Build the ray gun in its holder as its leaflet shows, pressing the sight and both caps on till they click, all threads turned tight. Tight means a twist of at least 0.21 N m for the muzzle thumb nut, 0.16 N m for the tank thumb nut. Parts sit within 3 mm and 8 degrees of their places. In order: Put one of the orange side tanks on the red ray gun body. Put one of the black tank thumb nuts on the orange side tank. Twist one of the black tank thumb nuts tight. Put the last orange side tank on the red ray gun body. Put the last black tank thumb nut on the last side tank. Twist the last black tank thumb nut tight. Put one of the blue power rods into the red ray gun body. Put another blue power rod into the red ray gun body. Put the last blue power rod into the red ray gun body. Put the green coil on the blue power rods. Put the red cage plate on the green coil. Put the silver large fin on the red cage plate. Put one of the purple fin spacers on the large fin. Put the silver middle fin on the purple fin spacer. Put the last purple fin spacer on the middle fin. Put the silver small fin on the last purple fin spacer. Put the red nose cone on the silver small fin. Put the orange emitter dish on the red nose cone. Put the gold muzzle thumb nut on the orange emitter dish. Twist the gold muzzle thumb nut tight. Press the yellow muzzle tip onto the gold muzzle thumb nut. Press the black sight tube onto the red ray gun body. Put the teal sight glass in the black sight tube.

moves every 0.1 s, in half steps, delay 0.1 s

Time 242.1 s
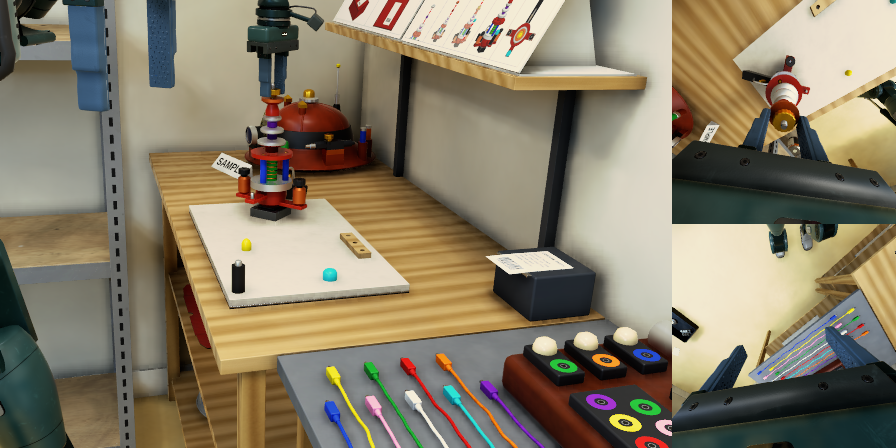C519 R462524404500600501520499598110e418480343 L472561626499600501469500405038e406492593

hold
hold
L500500500500500500482
hold
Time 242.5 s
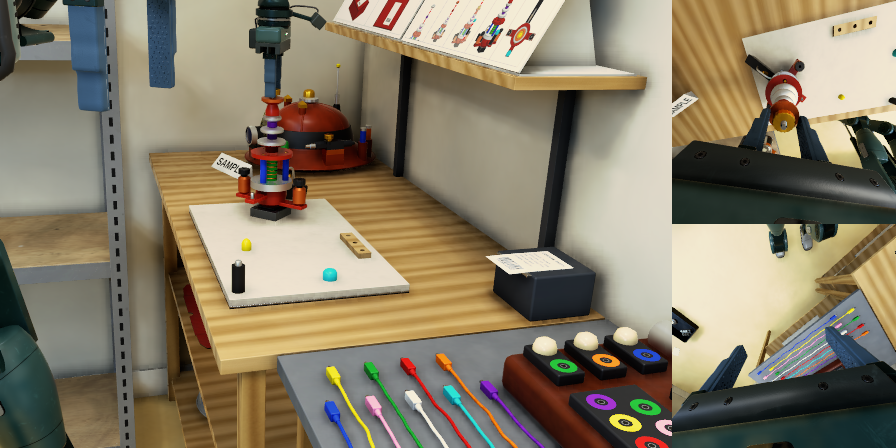C519 R462524404500600501520499598110e418480343 L472561626499600501489500401038e406492593

hold
hold
L500500500500508500500
L500500500500544500500
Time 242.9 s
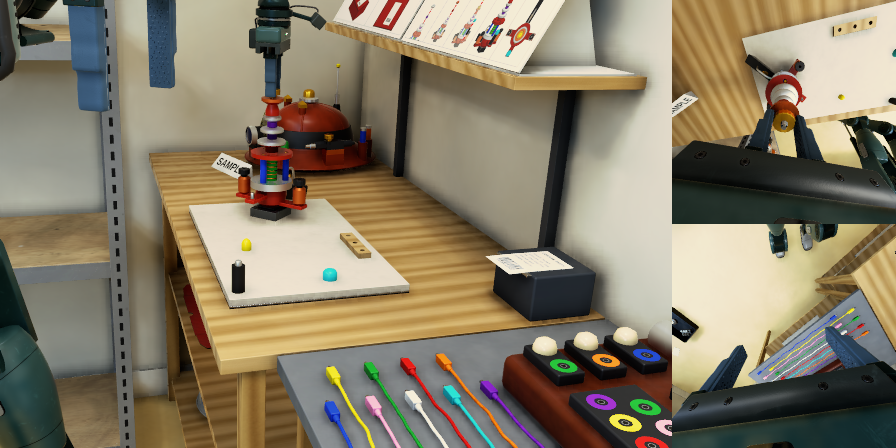C519 R462524404500600501520499598110e418480343 L472561626499600500488500401029e406492593

L500500500500584500500
L500500500500604500500
L500500500500608500500
L500500500500610500500
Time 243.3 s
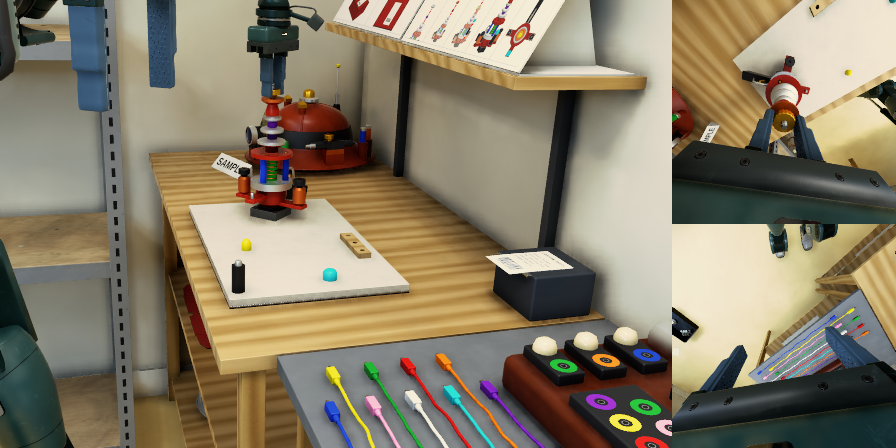C519 R462524404500600501520499598110e418480343 L472561626499600501435500424029e406493593

L500500500500610500500
L500500500500610500500
L500500500500610500500
L500500500500608500500
